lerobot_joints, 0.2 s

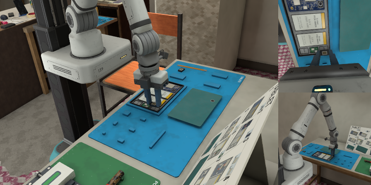R joints 16 31 123 8 22 -116, 494 -109 38, 7 3 -100, 100 5 8, 29. Torso joints 470. Base. Camera 944 -749 568, -53 66 -53, 80 60 -6
{"j1.pos": 15.7, "j2.pos": 31.5, "j3.pos": 123.1, "j4.pos": 8.1, "j5.pos": 22.1, "j6.pos": -115.9, "grip.pos": 26, "t1.pos": 470.2, "forward.pos": 0.0, "left.pos": 0.0, "turn_left.pos": 0.0}

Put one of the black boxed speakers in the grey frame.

{"j1.pos": 14.4, "j2.pos": 31.7, "j3.pos": 124.1, "j4.pos": 5.4, "j5.pos": 19.9, "j6.pos": -112.3, "grip.pos": 23, "t1.pos": 470.2, "forward.pos": -0.2, "left.pos": 0.0, "turn_left.pos": 0.0}
